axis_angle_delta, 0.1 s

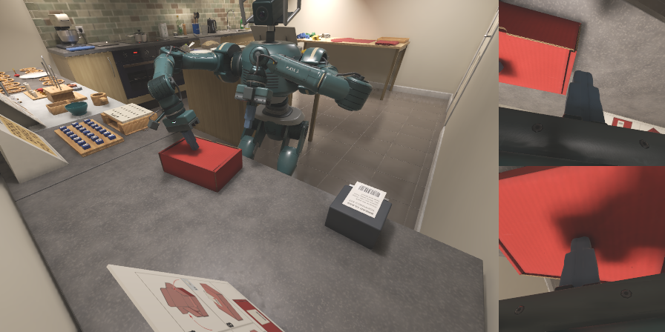R 551 -29 93, -14 30 -94, 3 -95 -31, 0. L 444 124 163, 42 1 -91, -2 100 0, 0. Base. Camera 1038 473 480, -71 -41 -58, -49 87 -1

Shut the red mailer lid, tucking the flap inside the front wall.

right position: 0.0 -0.1 -0.7; rotation: -0.78 0.63 -0.06 0.5
left position: 0.1 0.0 0.0; rotation: -0.08 0.97 -0.25 0.1
